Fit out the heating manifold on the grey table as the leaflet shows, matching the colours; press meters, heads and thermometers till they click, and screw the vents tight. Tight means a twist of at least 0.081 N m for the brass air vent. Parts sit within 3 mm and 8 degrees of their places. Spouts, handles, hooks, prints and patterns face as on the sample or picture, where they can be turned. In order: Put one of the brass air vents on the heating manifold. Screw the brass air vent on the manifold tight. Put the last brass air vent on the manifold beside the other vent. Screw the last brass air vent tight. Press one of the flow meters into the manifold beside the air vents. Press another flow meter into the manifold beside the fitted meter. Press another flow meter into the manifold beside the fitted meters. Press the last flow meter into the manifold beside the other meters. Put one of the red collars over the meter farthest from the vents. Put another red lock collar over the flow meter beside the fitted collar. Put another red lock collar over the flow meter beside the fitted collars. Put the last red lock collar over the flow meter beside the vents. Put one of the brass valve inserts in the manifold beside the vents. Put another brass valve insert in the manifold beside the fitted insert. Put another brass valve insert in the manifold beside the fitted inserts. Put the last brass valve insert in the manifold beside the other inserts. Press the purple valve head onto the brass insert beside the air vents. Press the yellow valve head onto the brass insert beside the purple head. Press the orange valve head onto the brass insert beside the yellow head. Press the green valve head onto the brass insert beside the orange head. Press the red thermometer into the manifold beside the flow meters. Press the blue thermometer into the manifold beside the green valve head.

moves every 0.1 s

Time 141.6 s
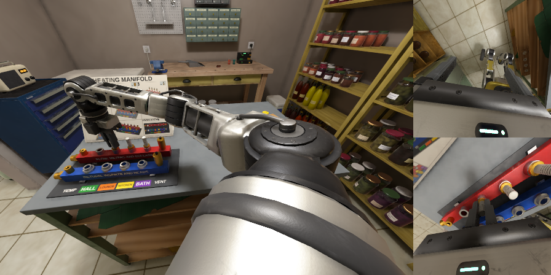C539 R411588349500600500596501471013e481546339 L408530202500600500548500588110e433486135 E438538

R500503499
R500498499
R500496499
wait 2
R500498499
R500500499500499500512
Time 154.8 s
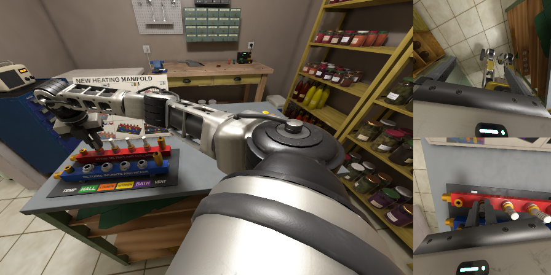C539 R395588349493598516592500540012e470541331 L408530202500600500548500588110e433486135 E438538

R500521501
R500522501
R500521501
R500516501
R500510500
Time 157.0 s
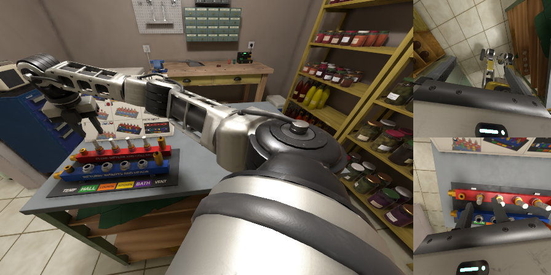C539 R400573348493598516592500539041e472534333 L408530202500600500548500588110e434485135 E438538

R542493503500502500500
R550500504499503500500
R554504504499503499500
R555506504500504499500e551504523
R555507503500504499500e553500519
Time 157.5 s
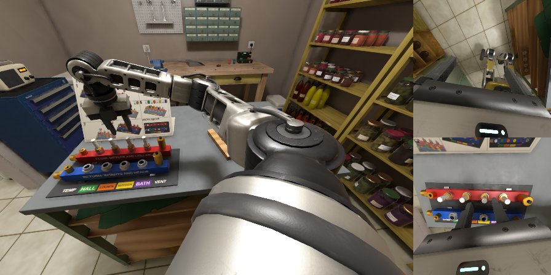C539 R425572350494598517594500534041e497538348 L408530201500600500548500588110e434485135 E438538

R555507503499503499500
R555506503499503500500
R555506504499503500500
R555506504499503499500
R555506503499504499500
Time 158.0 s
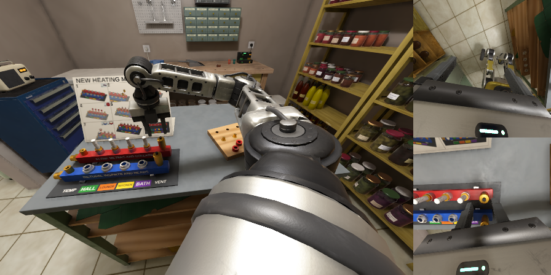C539 R457576352495599516596500528041e527538352 L408530201500600500548500588110e434485135 E438538

R555506503500504499500
R555506504500503500500
R555505504500503500500
R555505504500503499500
R554505504499503499500
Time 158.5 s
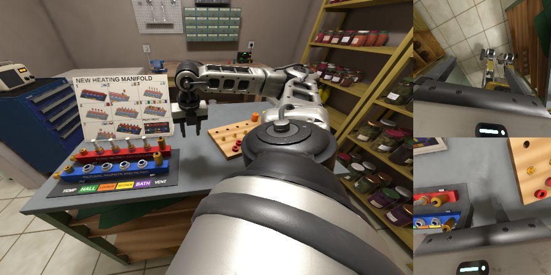C539 R487579354496598517598500522041e559530343 L408530201500600500548500588110e434485135 E438538

R554505503499504500500
R555505504500504500500
R554505504500503500500e540483456
R551506504500503499500e535489457
R548506503500503500500e528493458
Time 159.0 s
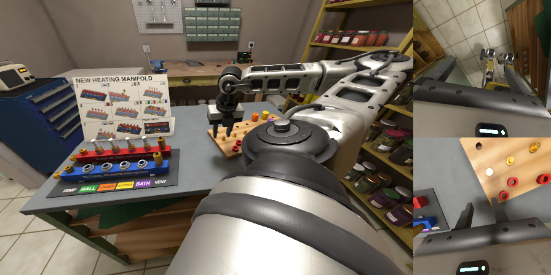C539 R516582355497599517599500515041e582520320 L408530201500600500548500588110e434485135 E438538

R543509503500503500500
R536511503
R522512502500501499500
R510510500
R503506500
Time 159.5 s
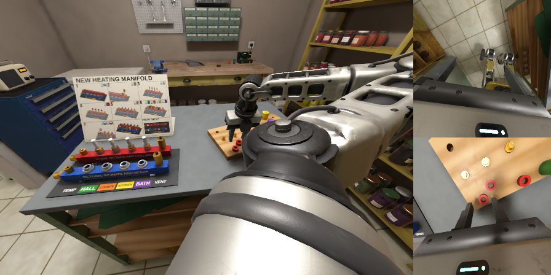C539 R530587356498599517599500513041e589518307 L408530201500600500548500588110e434485135 E438538

hold
hold
hold
hold
R500507500
R501514499
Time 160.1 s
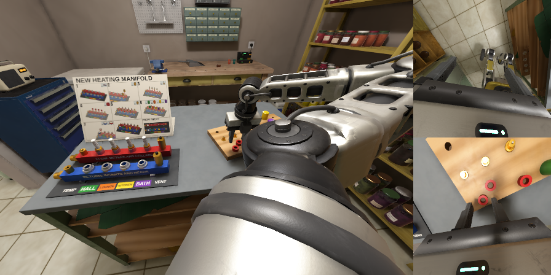C539 R530589356498599517599500513041e589518308 L408530202500600500548500588110e434485135 E438538

R500521499
R500524500
R500521500
R500514500
R500506500
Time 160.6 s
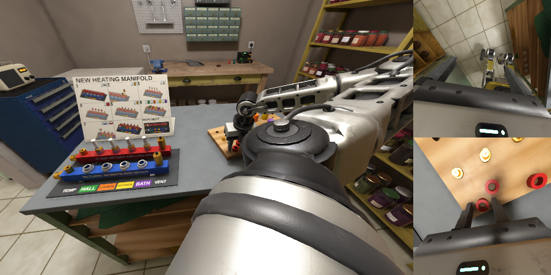C539 R530599356498599517599500513041e588518311 L408530201500600500548500588110e434485135 E438538

R500502500
Re502504499
hold
hold
R500500500500500500479
